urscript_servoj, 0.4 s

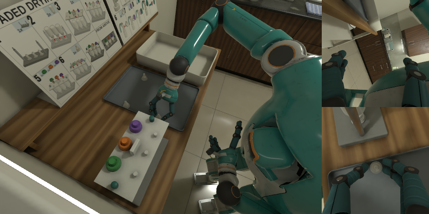R joints 55 90 -58 127 -103 41 -85, 426 -247 33, 33 39 -86, 76 -65 0, 31, tips 0 -25 146, 12 24 147, -12 24 146. L joints 2 -1 -31 120 72 -83 88, 159 -140 45, -31 -94 -12, -40 1 92, 126, tips 0 75 145, 12 -74 147, -12 -74 147. Torso joints 451. Base. Camera 472 116 630, -8 -56 -82, -100 8 4
servoj([0.9555, 1.5789, -1.0077, 2.2169, -1.8038, 0.7103, -1.4801]) # right
rq_move(191) # right
set_thumb([0.000, -0.025, 0.146]) # right
set_index([0.012, 0.024, 0.147]) # right
set_middle([-0.012, 0.024, 0.146]) # right
servoj([0.0338, -0.0113, -0.5485, 2.1010, 1.2494, -1.4412, 1.5272]) # left
rq_move(0) # left
set_thumb([0.000, 0.075, 0.145]) # left
set_index([0.012, -0.074, 0.147]) # left
set_middle([-0.012, -0.074, 0.147]) # left
set_torso([0.451])
set_base([0.000, 0.000, 0.0000])

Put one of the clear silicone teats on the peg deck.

servoj([0.9447, 1.5687, -1.0132, 2.2092, -1.8243, 0.7032, -1.4758]) # right
rq_move(200) # right
set_thumb([0.000, -0.022, 0.145]) # right
set_index([0.012, 0.021, 0.146]) # right
set_middle([-0.012, 0.020, 0.146]) # right
set_base([0.000, 0.000, -0.0001])
